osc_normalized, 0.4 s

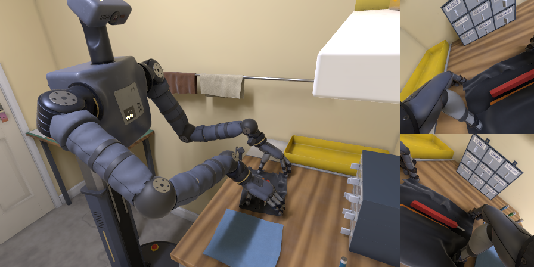R 573 19 153, 7 10 -99, 100 -5 7, 96, tips 15 -11 123, 21 105 125, 4 105 125, -13 106 121, -28 103 102. L 594 221 150, 2 -12 -99, -100 -4 -1, 96, tips 15 12 123, 21 -101 126, 4 -106 125, -13 -106 122, -28 -104 102. Base. Camera 608 -654 768, -32 84 -44, 95 31 -8

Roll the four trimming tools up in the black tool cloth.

[-0.021, 0.046, 0.025, -0.091, -0.112, 0.163, -0.98, 0.001, 0.014, 0.007, -0.001, -0.016, 0.003, 0.000, -0.012, 0.000, 0.000, -0.013, 0.000, 0.000, -0.007, 0.008, 0.000, 0.000, 0.000, 0.000, 0.000, 0.000, -1.00, 0.000, 0.000, 0.000, 0.000, 0.000, 0.000, 0.000, 0.000, 0.000, 0.000, 0.000, 0.000, 0.000, 0.000, 0.000, 0.000, 0.000, 0.000]
